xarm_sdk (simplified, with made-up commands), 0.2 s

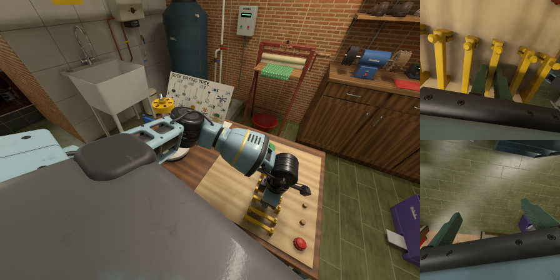R 367 -403 1197, 1 1 -100, 86 51 1, 110. L 439 49 858, 0 0 -100, -99 -14 0, 15. Base. Head 39 44. Camera 107 52 1424, 56 46 -69, 63 -78 0
right.set_servo_cartesian([366.6, -403.4, 1197.4, 179.2, -0.1, 120.4])
right.set_gripper_position(850)
left.set_servo_cartesian([439.2, 49.0, 857.7, -180.0, -0.3, -81.7])
left.set_gripper_position(115)
base.move(0.0, 0.0, 0.0)
head.move(39.1, 43.6)

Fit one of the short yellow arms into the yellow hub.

right.set_servo_cartesian([366.6, -403.4, 1197.3, 179.2, -0.1, 120.4])
left.set_servo_cartesian([438.8, 48.8, 858.1, -180.0, -0.3, -81.7])
left.set_gripper_position(0)
base.move(0.1, 0.0, 0.0)
head.move(39.0, 43.5)
